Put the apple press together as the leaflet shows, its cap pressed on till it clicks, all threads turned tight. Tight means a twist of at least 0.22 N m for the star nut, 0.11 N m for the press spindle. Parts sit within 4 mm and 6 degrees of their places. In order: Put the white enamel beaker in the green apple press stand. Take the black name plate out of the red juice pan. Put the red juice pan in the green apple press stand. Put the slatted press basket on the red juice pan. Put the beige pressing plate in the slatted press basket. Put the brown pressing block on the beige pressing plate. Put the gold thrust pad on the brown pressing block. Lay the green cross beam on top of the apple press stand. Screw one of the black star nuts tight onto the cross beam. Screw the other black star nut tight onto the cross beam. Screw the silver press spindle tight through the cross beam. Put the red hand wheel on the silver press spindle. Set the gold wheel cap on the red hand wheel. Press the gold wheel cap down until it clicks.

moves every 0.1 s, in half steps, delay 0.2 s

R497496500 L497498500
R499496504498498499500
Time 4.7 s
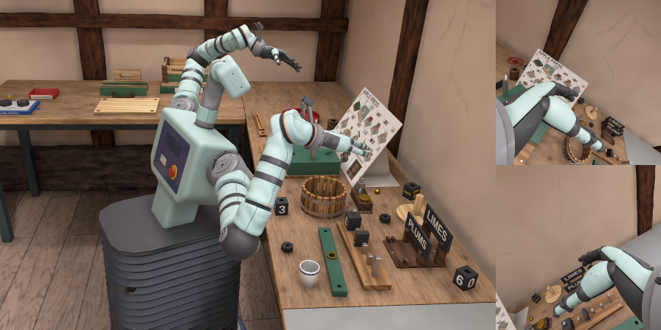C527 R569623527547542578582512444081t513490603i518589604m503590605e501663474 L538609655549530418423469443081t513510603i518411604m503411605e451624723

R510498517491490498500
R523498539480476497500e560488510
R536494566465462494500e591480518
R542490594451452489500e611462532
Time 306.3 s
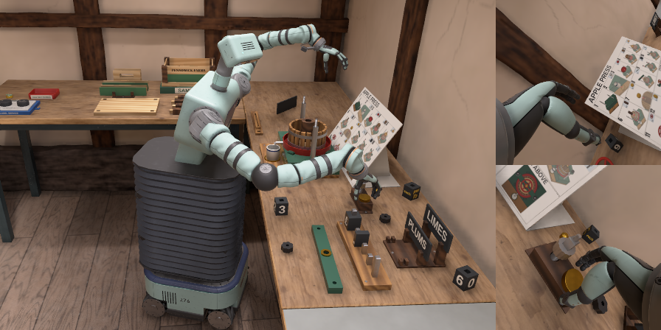C527 R610712609500600500594500534059t512504605i518575605m504575605e519680581 L599641758531594485415534541071t513503605i518419605m503419605e508631815

Rt500504500i500495500m500495500
hold
Rt500504500m500495500
Rt500504500i500495500m500495500
Rt500504500i500495500m500495500
Ri500495500m500495500
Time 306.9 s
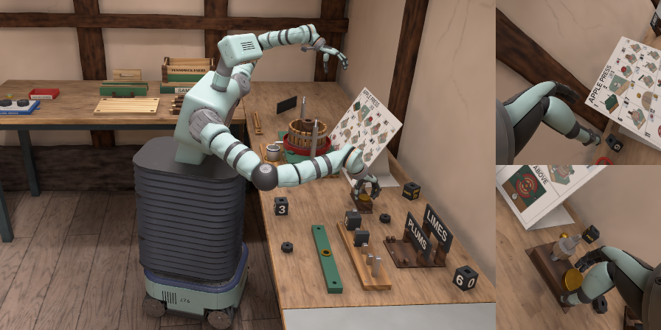C527 R610712609500600500594500534050t512508605i518570605m504570605e519680581 L599641758531594485415534541071t513503605i518419605m503419605e508631815

Rt500504500i500495500m500495500
Rt500504500i500495500m500495500
Rt500499500i500495500m500495500
Ri500494500m500497500
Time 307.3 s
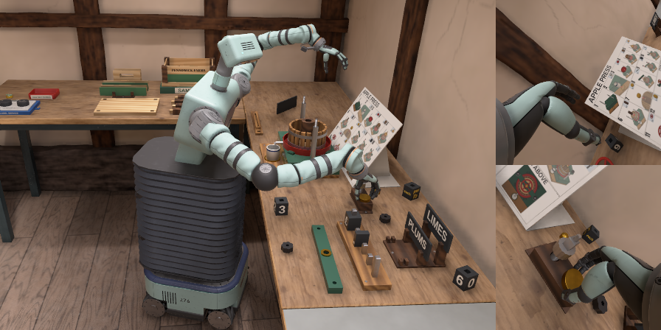C527 R610712609500600500594500534040t513511605i518564605m504564605e519680581 L599641758531594485415534541071t513503605i518419605m503419605e508631815

Rt500506499i500496499m500499499
Rt501514498i500492498m500497498
Rt501519497i500489497m500495498 L496496499
Rt501516497
Rt501517497i500488498m500494499
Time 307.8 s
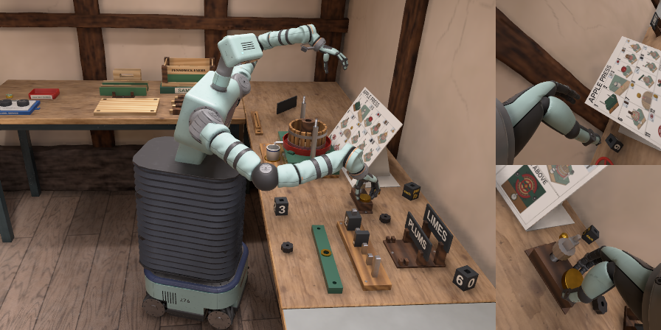C527 R610712609500600500594500534037t513513604i517563605m504562605e519680581 L599641758530594485415534541071t513503605i518419605m503419605e509631815

hold
hold
R497478500
R497454500
R497424500
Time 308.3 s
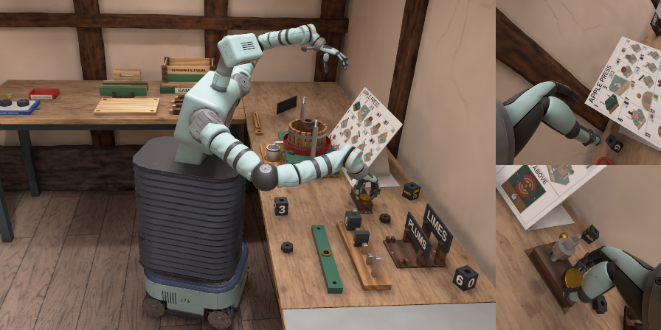C527 R610712609500600500594500533036t513514604i518563606m503562605e519680581 L599641758531594485415534541071t513503605i518419605m503419605e509631815

R496406502
R494396505
R493394510
R492396514
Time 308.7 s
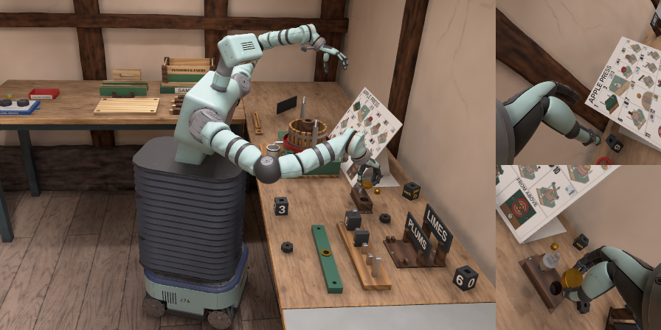C527 R610692609500600500594500534035t513514604i518561606m503562605e521669580 L599640758531594485415534541071t513503605i518419605m503419605e509631815

R488396519
R483398527
R479402534
R474408545
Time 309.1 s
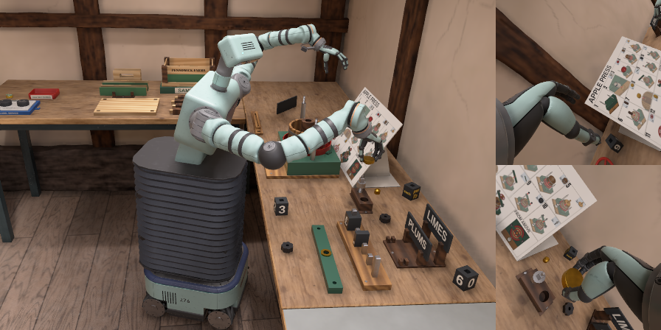C527 R608673613500600500594500534035t513514604i518561606m503562605e523660582 L599641758530594485415534541071t513503605i518419605m503419605e509631815

R469416555
R464428565
R458442576
R455458584
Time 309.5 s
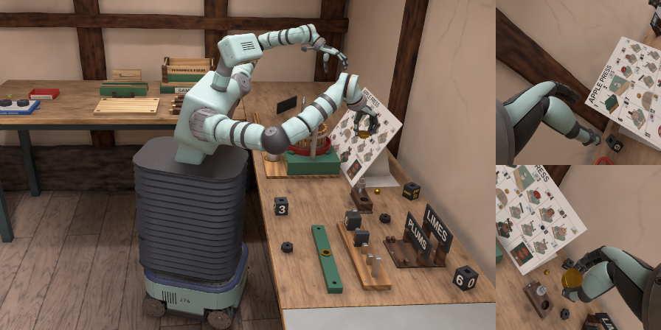C527 R603654624500600500594500534035t513514604i518561606m503562605e525649585 L599641758531594485415534541071t513503605i518419605m503419605e509631815

R453472587
R452484589
R452492589
R450496590
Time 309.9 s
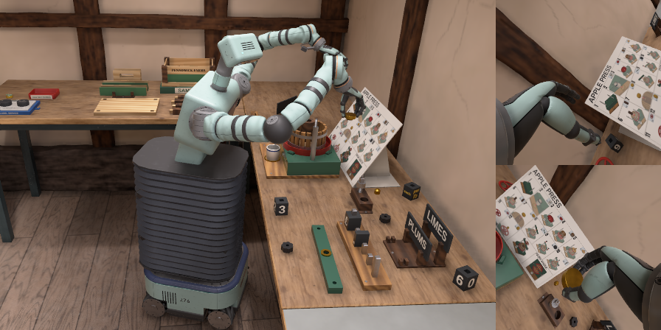C527 R593646642500600500594500533035t513514604i518561606m503562605e527641589 L599641758530594485415534541071t513503605i518419605m503419605e509631815

R450496590e520486537
R452498591
R453502590
R452508589
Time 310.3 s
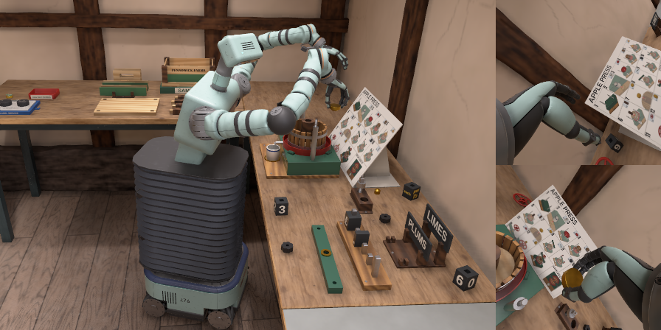C527 R582647666500600500594501533035t513514604i518561606m503562605e531635598 L599641758531594485415534541071t513503605i518419605m503419605e509631815

R450516587
R454528583
R458540576
R467558561
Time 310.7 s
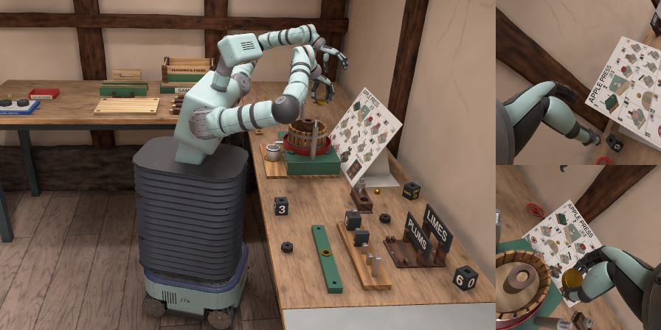C527 R571651685500600500594501534035t513514604i518561606m503562605e534631608 L599641759531594485415534541071t513503605i518419605m503419605e509631815

R475570541501498498500e523542527
R484562521
R492546507
R496522499
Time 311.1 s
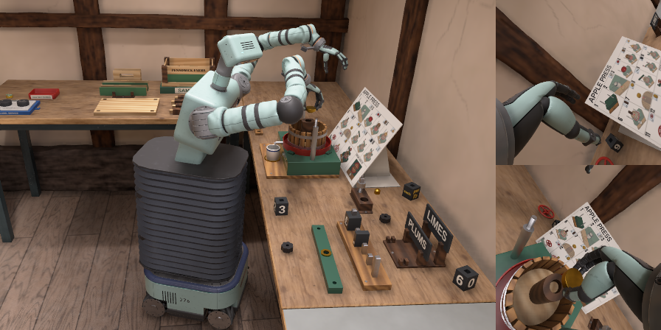C527 R566666696500600500594500534035t513514604i518561606m503562605e538637614 L599641759530594485415534541071t513503605i518419605m503419605e509631815

R497504498
hold
hold
R497502498503500500500
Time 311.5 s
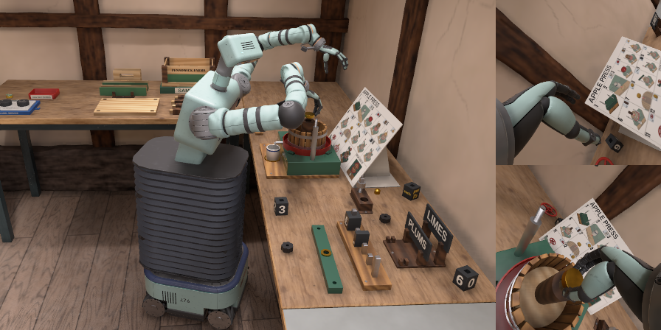C527 R566669696500600500594500534035t513514604i518561606m503562605e538639614 L599641758531594485415534541071t513503605i518419605m503419605e509631815

R498510496504500501500
R498512496
R497512498
R497510498
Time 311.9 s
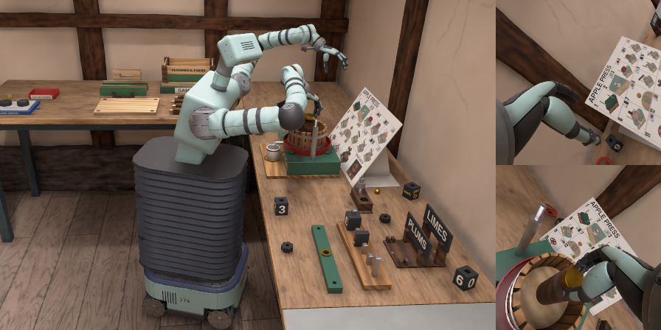C527 R566672696500600502594500534035t513514604i518561606m503562605e539641613 L599641758530594485415534541071t513503605i518419605m503419605e509631815

R497508498
R498504499
hold
hold
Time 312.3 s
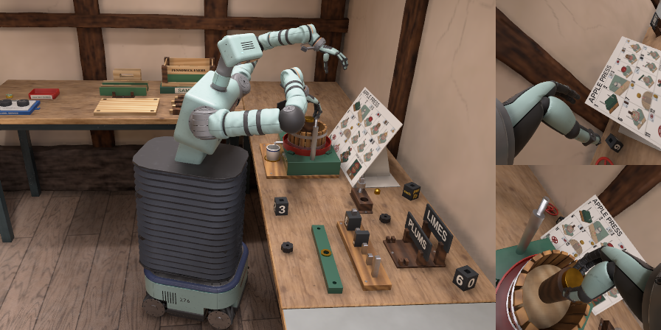C527 R566674696500600502594499534035t513514604i518561606m503562605e539642613 L599641758531594485415534541071t513503605i518419605m503419605e509631815

hold
Rt501508499i499495499m500497499
R497498498t500501500i500501500m500500501
R497496498t500499500m500501500
Rt500499500i500502500m500502500
R498496499t500498500i500502500m500503500
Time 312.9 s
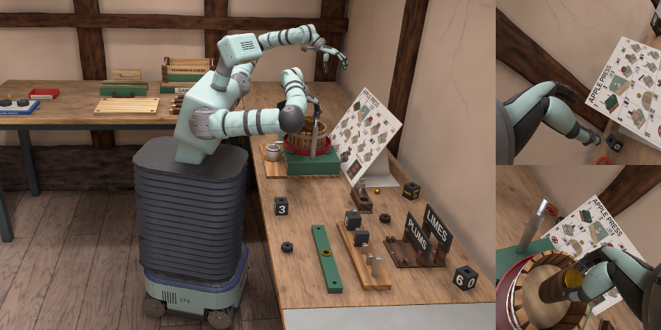C527 R566674696500600502594500534037t513513605i518562606m503562605e539642613 L599641759530594485415534541071t513503605i518419605m503419605e509631815

Rt500498500i500503500m500503500
Rt500492500i500509500m500509500
Rt500493500i500509500m500509500
Rt500496500
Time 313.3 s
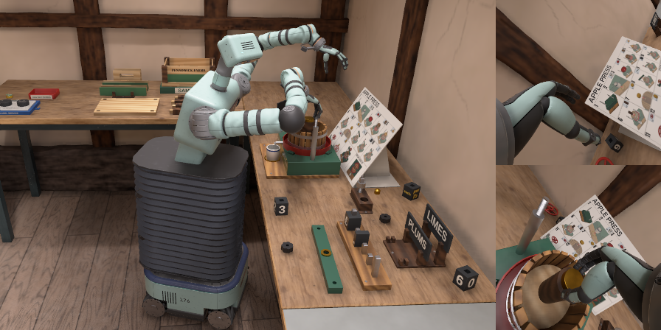C527 R566674696500600502594500534043t513510605i518565606m503565605e539642613 L599641758531594485415534541071t513503605i518419605m503419605e509631815

R497496498t499500500i500502500m500502500
R497480498t500496500i500505500m500505500
R497456498t500496500
R496434485501502498500
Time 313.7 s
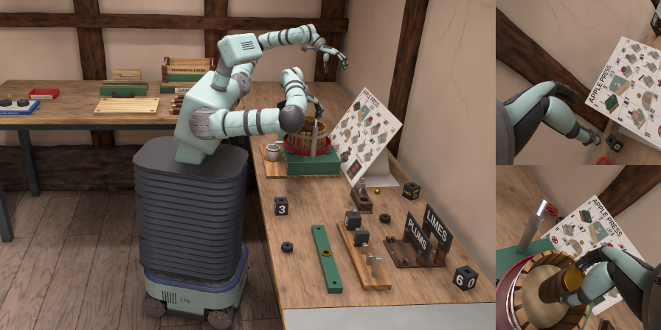C527 R566673695500600502594500534056t513505605i518573606m503573605e539641613 L599641758531594485415534541071t513503605i518419605m503419605e509631815

R498418466
R498424439500504500500e475470457
R497442413e469486437
R498460399500504500500e462496424
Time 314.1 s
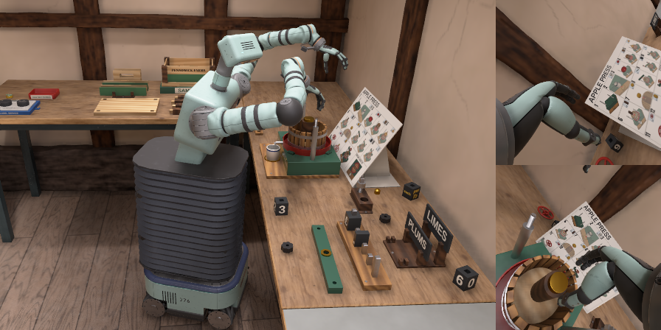C527 R566661692500600503594499533063t513501605i518577606m503577605e536634610 L599641759531594485415534541071t513503605i518419605m503419605e509631815

R497474393499506502500e457504421
R495484392497506500500e456516425
R498492392497506500500e452524424
R499494390499508502500e446524428
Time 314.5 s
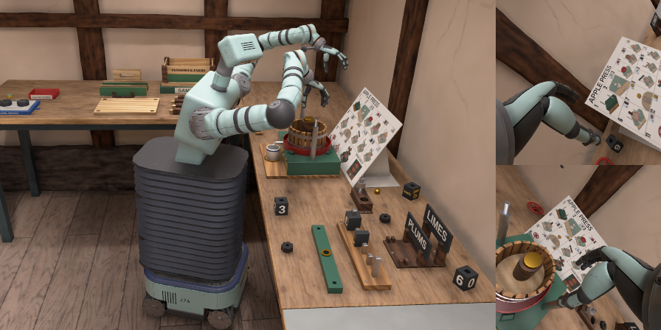C527 R566651671500600503595499530064t513501605i518577606m503578605e527632594 L599641758531594485415534541071t513503605i518419605m503419605e509631815

R498498389499506502500
R498498389497506500500
R497498390497506500500
R497498390498506499500
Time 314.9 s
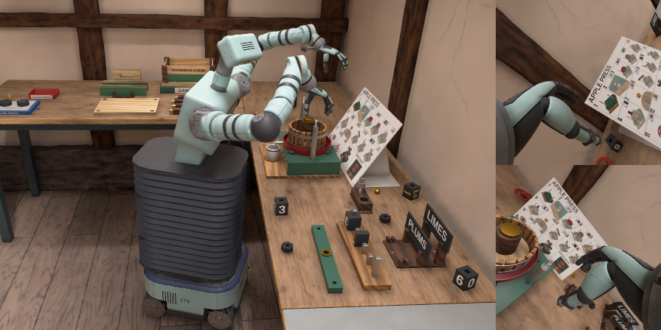C527 R566650647500600502597500526064t513501605i518577606m503578605e515637578 L599641758530594484415534541071t513503605i518419605m503419605e509631815

R498498392500506500500
R498498392499506502500
R498498392497506500500
R498498392497508500500
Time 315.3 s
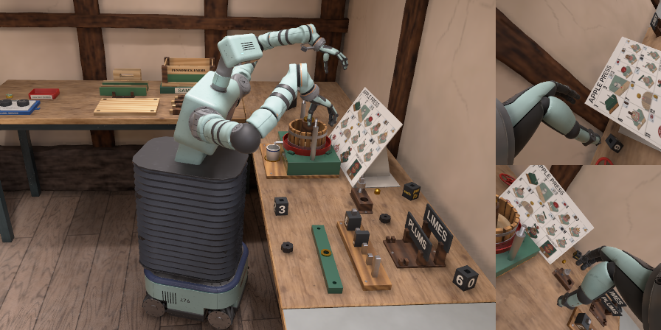C527 R566650620500600502598499521064t513501605i518577606m503578605e497641565 L599640758531594485415534541071t513503605i518419605m503419605e509631815

R497498393
R497496393498506499500
R499496394498508499500
R500498393499506502500
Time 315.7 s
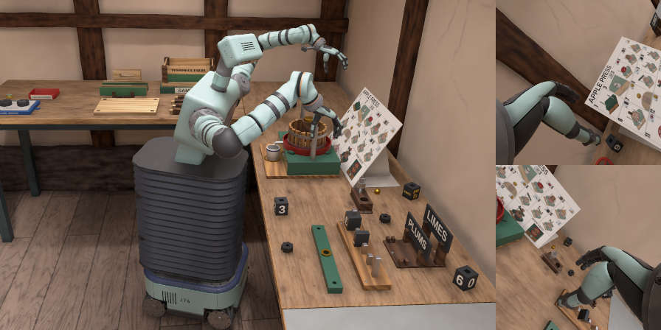C527 R566651599500600501598500517064t513501605i518577606m503578605e487642562 L599641758531594485415534541071t513503605i518419605m503419605e509631815

R498500392499506502500
R499504394498506499500
R498512396498506499500
R497530400497506500500
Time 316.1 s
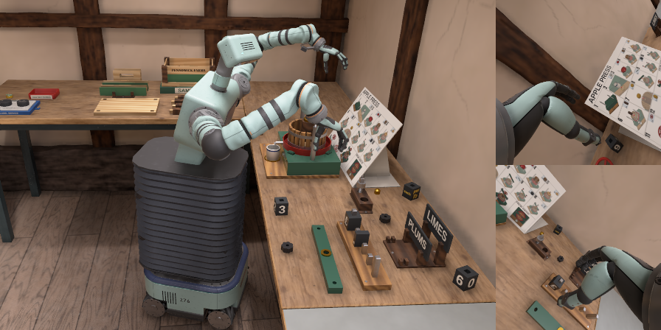C527 R567651571500600501599500512064t513501605i518577606m503578605e480643560 L599641758531594485415534541071t513503605i518419605m503419605e509631815

R499546407497506500500
R499562417497506500500
R500576430
R499586444500504500500
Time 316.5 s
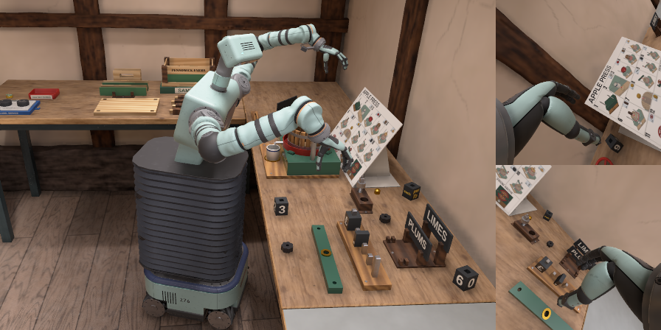C527 R567659549500600501600500508064t513501605i518577606m503578605e479646559 L599640758531594485415534541071t513503605i518419605m503419605e509631815

R498592456500504500500
R498598466
R498602476
R498600486498502499500
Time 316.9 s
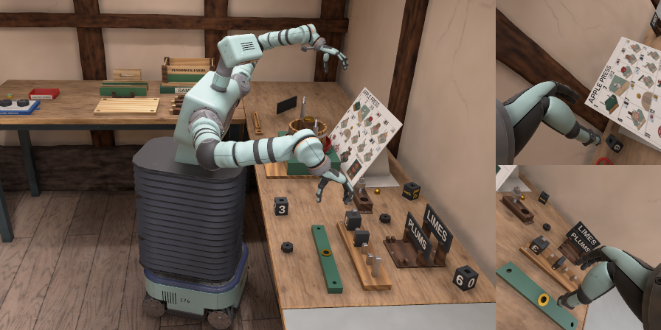C527 R567679537500600501600500505064t513501605i518577606m503578605e477652558 L599640758531594485415534541071t513503605i518419605m503419605e509631815

R499598492
R498580496
R497558500
R497530500
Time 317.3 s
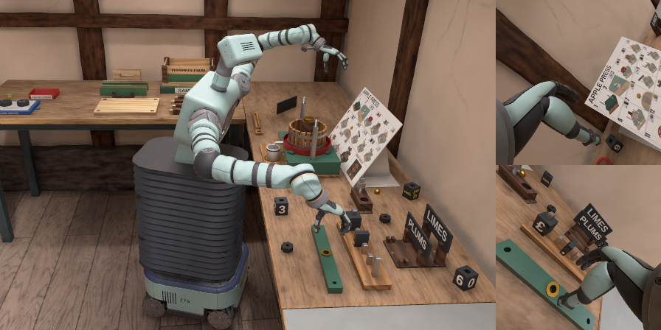C527 R567699534500600500600500505064t513501605i518577606m503578605e476658557 L599640758531594485415534541071t513503605i518419605m503419605e509631815

R499508502
hold
hold
hold
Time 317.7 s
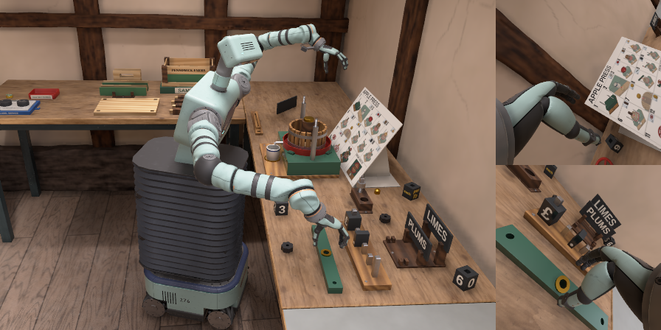C527 R567708534500600500600500505064t513501605i518577606m503578605e476662557 L599640758531594485415534541071t513503605i518419605m503419605e509631815

hold
hold
R498494503
hold
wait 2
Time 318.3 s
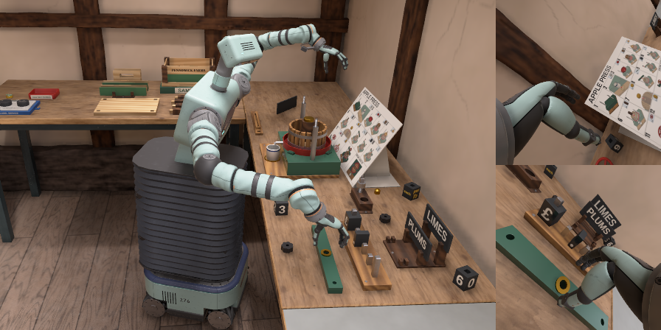C527 R567708534500600500600500504064t513501605i518577606m503578605e476662557 L599640758531594485415534541071t513503605i518419605m503419605e509631815

R497512500
R496526499
R496534499
R497538500
R496534502
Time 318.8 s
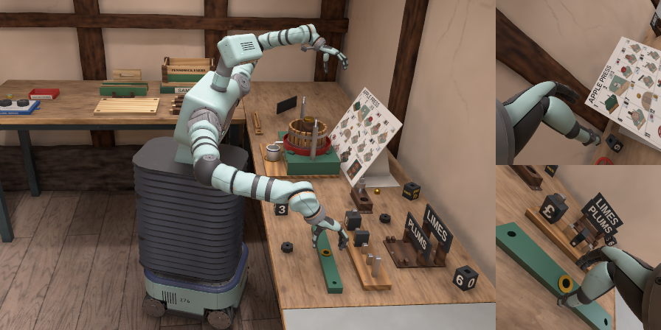C527 R567711534500600500600500505064t513501605i518577606m503578605e476663557 L599641758531594485415534541071t513503605i518419605m503419605e509631815

R499522502
R499510502
hold
R496498502
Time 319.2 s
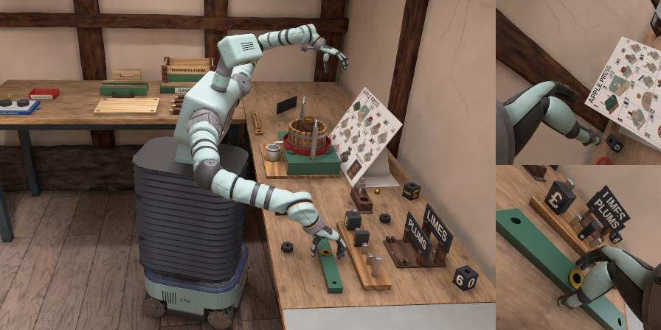C527 R567719534500600500600500505064t513501605i518577606m503578605e476667558 L599640758531594485415534541071t513503605i518419605m503419605e509631815

hold
Rt500502500i500499500m500497500
Rt500504500i500497500m500495500
Rt500504500
